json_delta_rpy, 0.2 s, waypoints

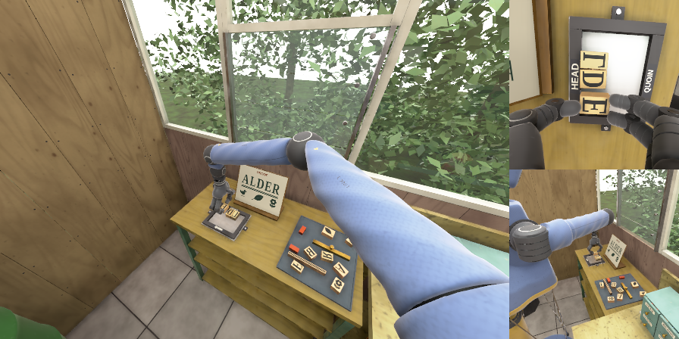R 797 267 910, -1 -1 -100, -93 37 0, 41, tips 0 -32 159, 15 32 160, -15 32 161. Camera 146 11 1664, 81 9 -58, 12 -99 0

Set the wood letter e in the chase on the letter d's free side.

{"arm": {"position": {"x": 0.9, "y": -1.3, "z": -1.5}, "rotation": {"roll": 0.4, "pitch": -0.5, "yaw": 0.2}, "grip": 0.18, "thumb": {"thumb_x": 0.0, "thumb_y": 4.9, "thumb_z": -2.0}, "index": {"index_x": 0.0, "index_y": -3.6, "index_z": -1.4}, "middle": {"middle_x": 0.0, "middle_y": -3.6, "middle_z": -1.4}}}
